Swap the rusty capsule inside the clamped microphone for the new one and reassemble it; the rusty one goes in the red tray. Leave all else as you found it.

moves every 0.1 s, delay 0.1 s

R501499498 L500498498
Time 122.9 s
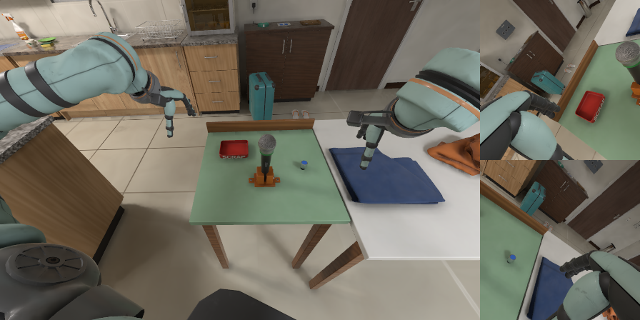C547 R564569322500600500538500592081t513490603i518589604m503590605e610513250 L458568351500600500462500408081t513510603i518411604m503411605e385537294

B505498506
R500498499 B516494521
B529491538
R504502504 B536489547
B535489545
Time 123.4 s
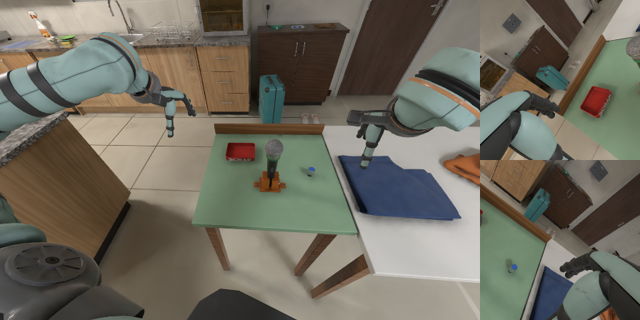C546 R564569323500600500538500592081t513490603i518589604m503590605e611513252 L458567351500600500462500408081t513510603i518411604m503411605e385538296

B525492532
hold
hold
hold
hold
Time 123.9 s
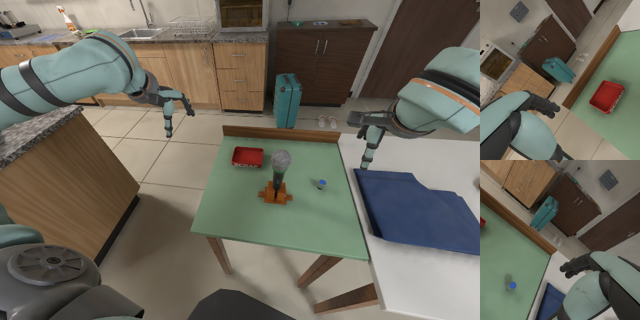C547 R563569321500600500538499592081t513490603i518589604m503590605e611512250 L458567350500600500462500408081t513510603i518411604m503411605e385536293

hold
hold
hold
hold
hold
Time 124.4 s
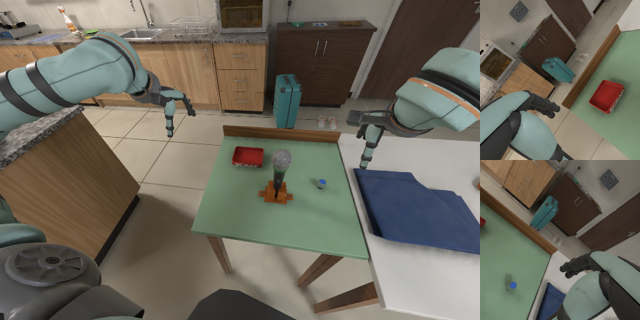C547 R564570322500600499538501592081t513490603i518589604m503590605e609513249 L458568350500600500462500408081t513510603i518411604m503411605e384537293

hold
R498499501496510502500t500503501i500497501m500497500 L501500496500503500500t500497501i500503501m500503500
R496500505491522505500t500505501i500495501m500495500 L502502495500507500500t500492501i500509501m500509500
R492500507491535507500m500495500 L502504491500511500500t500488501i500511501m500512500
R489500506492545508500t500504500i500496500m500496500 L502506487500514500500t500488500i500512500m500512500
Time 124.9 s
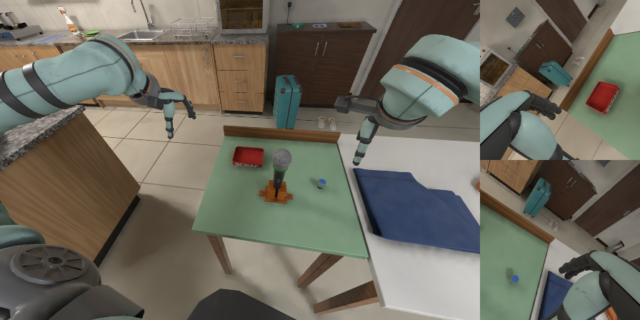C547 R561570324492599491565512575078t513494604i518584605m503585605e603511257 L458569348500600500453500412072t513503605i518420606m503418605e383536291

R487499505494551509500t500507501i500496501 L502506484500517500500t500489500i500510500m500512500
R487499505495553510500t500501500i500499500m500498500 L503506483500517500500t500497500i500502500m500502500
R488500505497553511500 L503506484500517500500t501484499i500511499m500507499
R488501505500553511500 L503506485500518500500t500497500i500503500m500503500
R487500504502553510500 L504507484500518500500t500488499i500506500m500505500
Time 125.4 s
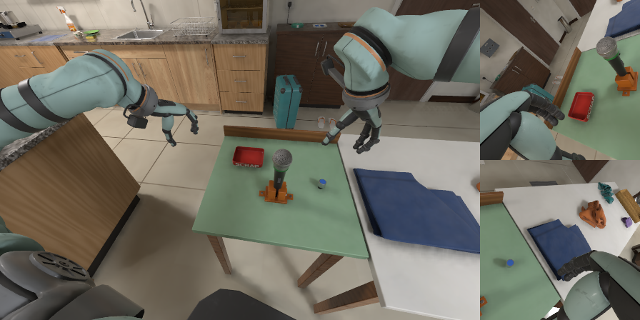C547 R553570328467594505593533486073t513496605i518582605m503583605e590514269 L460573341500600500427500432044t513487604i518433605m504430605e381544289

R486500504503554508500e493520513 L504507484500517500500t499504500i500498500m500501500
R485500504503554504500 L503505485500516500500
R484500504502553501500 L502505486500515500500m500499500
R483500504501553500500 L501504489500511500500
R483499505500554500500 L502502492500507500500
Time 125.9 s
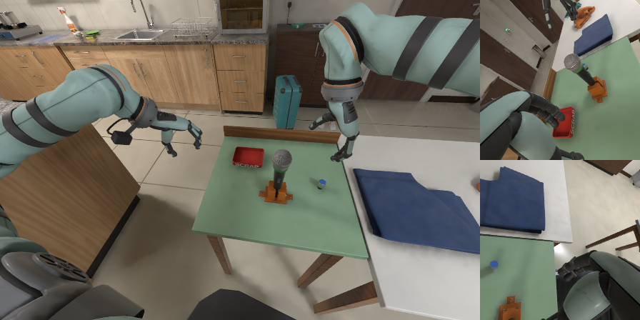C547 R545571332484591538536541416074t513496604i518582605m503583605e583523276 L462577334500600501411500455048t512491604i518431605m504431605e380553289

R484499506500554500500 L502500495499504500500
R484499507500554500500
R484500507501554500500
R484500507501554500500e487521509
R484500508501554500500
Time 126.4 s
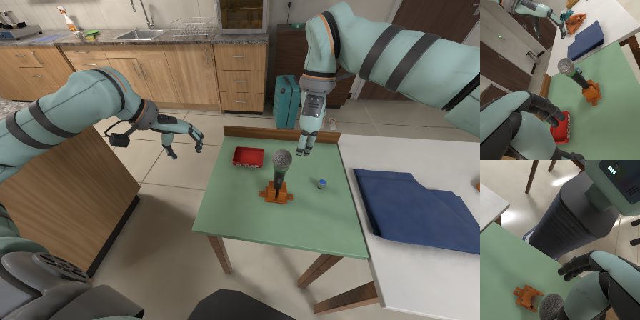C547 R537571336524591533446541426074t513496604i518582605m503583605e575532281 L462577333500600500409500458048t512491604i518431605m504430605e380554289

R484500509500554500500
R485499509500554500500
R485499508501554500500
R486499508501554500500
R487499509501553500500
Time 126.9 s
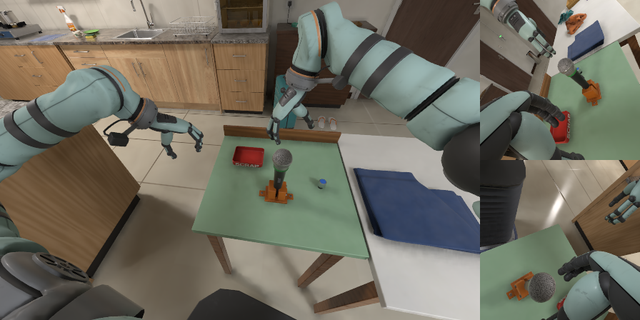C547 R529571341541591495409541508074t513496604i518582605m503583605e569538283 L462577333500600500409500458048t512491604i518431605m504430605e380553289

R488499509501551500500
R489500508501547500500
R492506504501533500500
R496511501501518500500
R499508499501508500500
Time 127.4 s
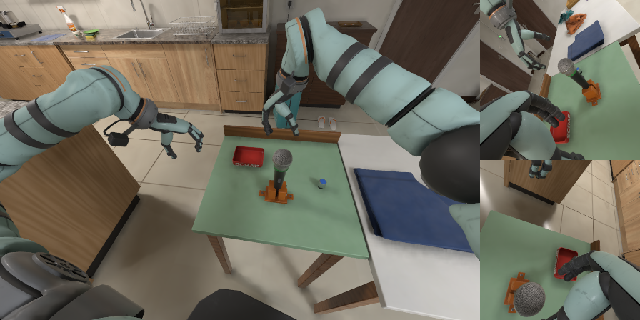C547 R523574344528591470437541566074t513496604i518582605m503583605e566541284 L462577333500600500409500458048t512491604i518431605m504430605e380553289

hold
hold
hold
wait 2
R502497498 L500497498
R502497497 L500497497
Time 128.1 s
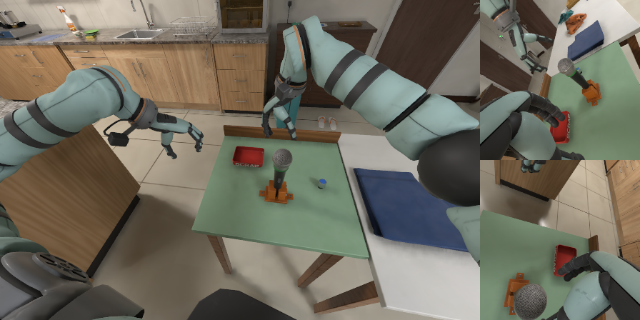C547 R523575344528591470439541567074t513496604i518582605m503583605e567542284 L462577333500600500409500458048t512491604i518431605m504430605e380553289

hold
hold
hold
R501506499500504500500
R502514500500508500500
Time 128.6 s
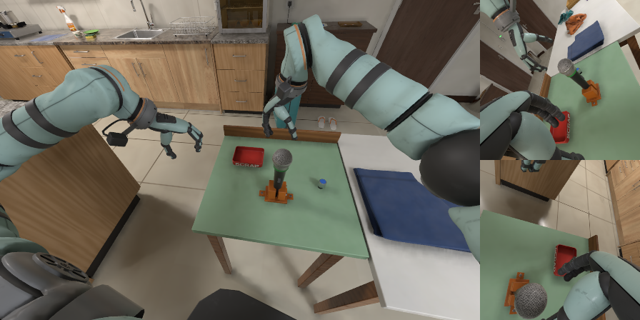C547 R523576344527591469440541569074t513496604i518582605m503583605e567543284 L462577333500600500409500458048t512491604i518431605m504430605e380553288

R503523500500512500500
R504529499500515500500
R505528496501515500500
R506523492501513500500
R506517492500510501500
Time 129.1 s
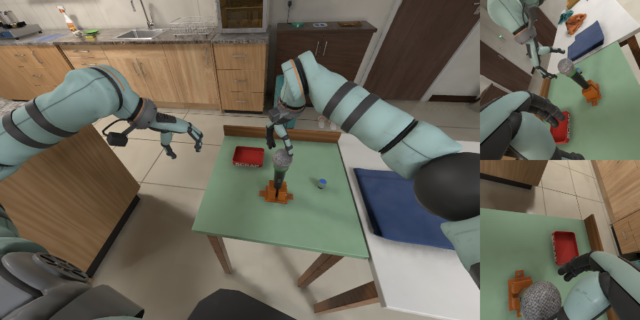C547 R525590343519591464459541582074t513496604i518582605m503583605e572553283 L462577333500600500409500458048t512491604i518431605m504430605e380553288

R505513493500507501500t500503500i500497500m500497500
R503507495500504500500t500509500i500492500m500492500
Rt500512500i500488500m500488500
Rt500512500i500489500m500488500
R500498499t500507500
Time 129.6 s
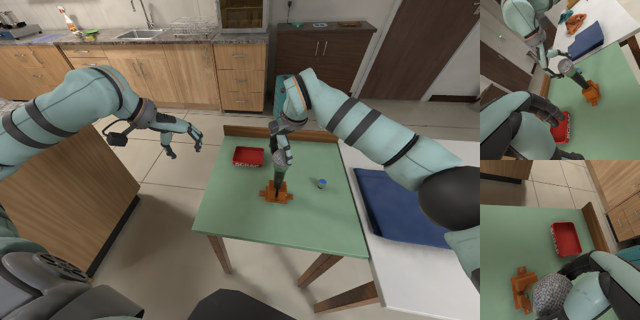C547 R526594341516591462465541584054t513506605i518573605m503573605e574556282 L462577333500600500409500458048t512491604i518431605m504430605e380553288

Rt500505500i500498500m500500499
Rt500515499i500492500m500498499 L501498498
Rt501525497i499486499m500494499
R500498498500498500500t501523497
R500498498500487500500t501525496i499482498m500490499
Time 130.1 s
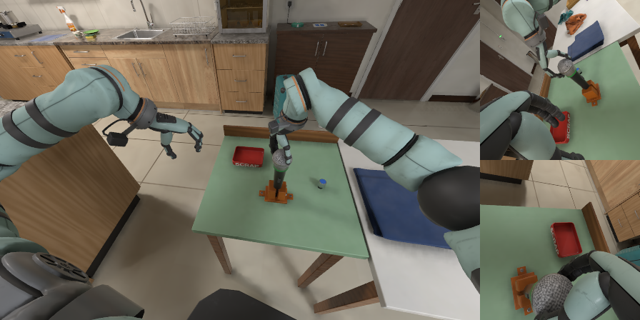C547 R526594341516591463464541584051t514509605i517572606m503572605e574556282 L462577333500600500409500458048t512491604i518431605m504430605e380553289

R499498498500473500500
R498498497500458500500t498524496
R497498495500447500500t495525495m502492499
R498498494500443500500t493525495i502482498
R499498494500442500500
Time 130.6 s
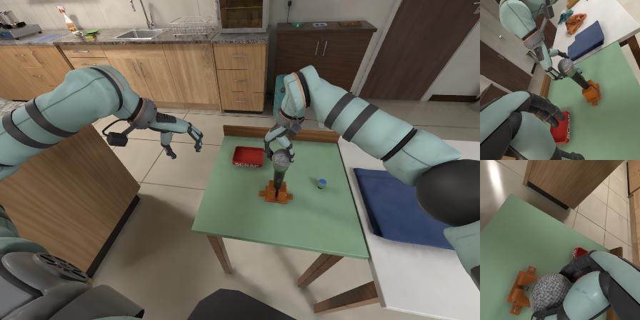C547 R526594341538591486415541533050t515508605i517571605m503571605e571553283 L462577333500600500409500458048t512491604i518431605m504430605e380553288

R500498494499442500500
R501498495499442500500
R502498496500442500500
R503498496500442500500
R503498497500442499500
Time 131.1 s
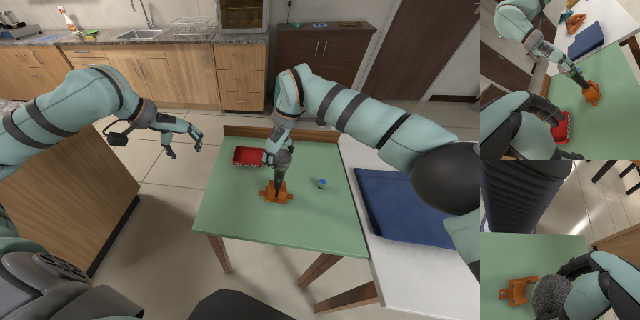C547 R526594341529592527432540439050t512508605i519570606m504571605e566546284 L462577333500600500409500458048t512491604i518431605m504430605e380553289

R503498497500443499500
R503498498500443499500
R503498499501442499500e494491500
R503498499501442500500
R503498500500442499500
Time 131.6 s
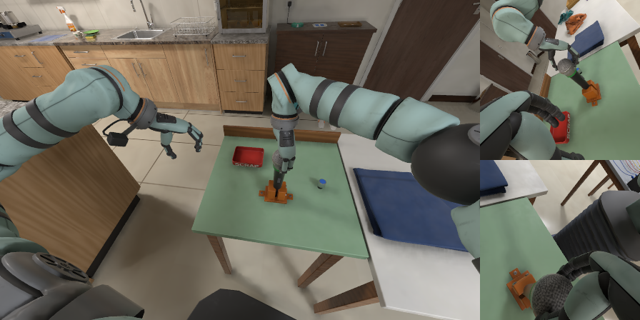C547 R527594341489591539523541412050t513508605i519571606m504571605e563539284 L462577333500600500409500458048t512491604i518431605m504430605e380553289

R502498501501442499500
R502498501501442500500
R501498501501442500500t500525496
R500498501501442500500
R500498501501443500500
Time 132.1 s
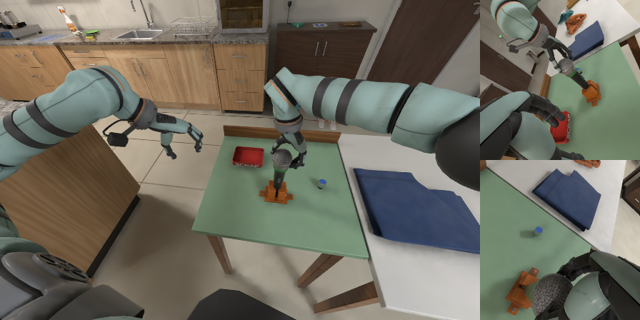C547 R527594341460591508589541480050t513509605i519571605m504572605e566533283 L462577333500600500409500458048t512491604i518431605m504430605e380553288

R499498501501444500500
R499498501500453500500e509502498
R499498500500465500500t500519497i499487499m500493499
R500498499501480500500t500506500i499496500m500497500
R500498498501493501500t500499500i500501500m500501500
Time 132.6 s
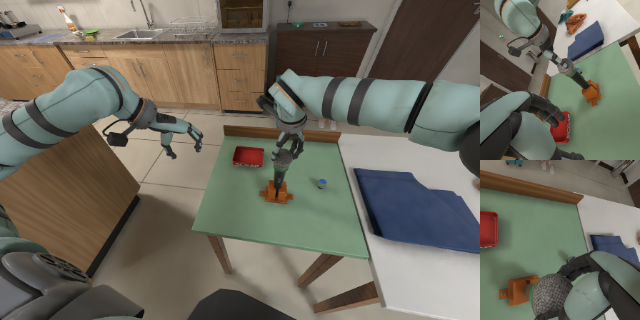C547 R526594342466592479579540547051t513508605i519572606m504572605e570531282 L462577333500600500409500458048t512491604i518431605m504430605e380553288

Rt500499500i500501500m500501500
Rt500498500i501501500m500502500
Rt499498500i500502500m500502500
Rt499493500i500505500m500505500
Ri499507500m500506500
R501499498500501500500i499504500m500503500
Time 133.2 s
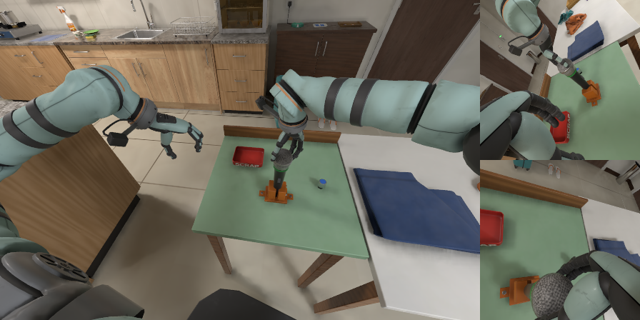C547 R526594342465591479578541548064t513502605i519578606m504578605e571532282 L462577333500600500409500458048t512491604i518431605m504430605e380553289

R501499498500511500500t500499500i499500500
R502499497500524500500m500499500
R502499496500538500500
R501499495500550500500
R500498495500555500500
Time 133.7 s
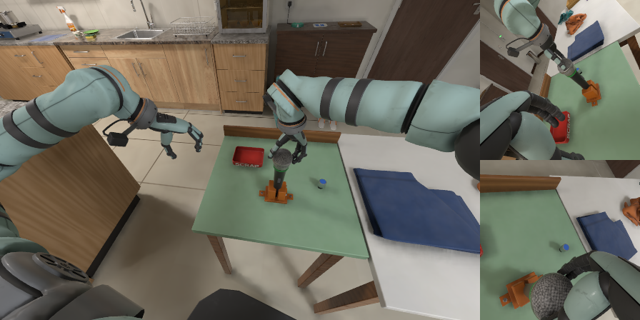C547 R527594341459591500591541500066t513500605i518578606m504579605e568532282 L462577333500600500409500458048t512491604i518431605m504430605e380553289

R500498495500557500500
R500499495500557500500
R499499495500557499500
R498499496500557499500e491517503
R498499496500557500500e495517502
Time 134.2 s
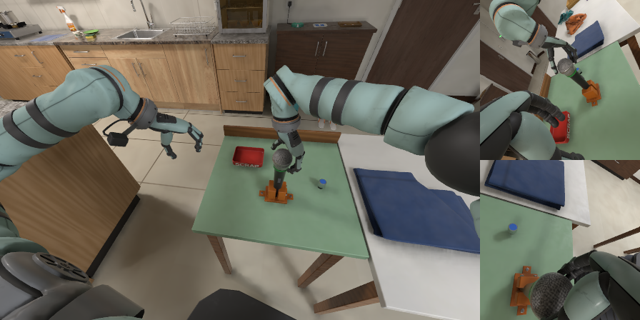C547 R527594341482591536542541419065t513500605i518578606m504578605e563538284 L462577333500600500409500458048t512491604i518431605m504430605e380553289

R498499497500557500500e496514501
R497499498500557500500
R497499498500557500500
R497498499500557500500
R498499500501557500500
